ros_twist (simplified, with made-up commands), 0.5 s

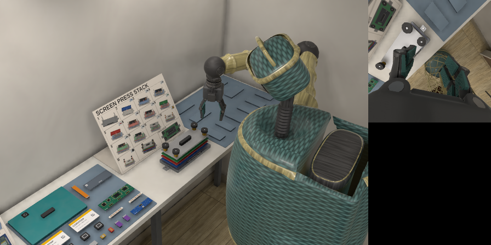R 455 -309 203, -1 0 -100, -94 -33 1, 70. Base. Camera -268 1083 1306, 43 -68 -59, -85 -53 1

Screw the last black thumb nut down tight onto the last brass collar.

finished: true
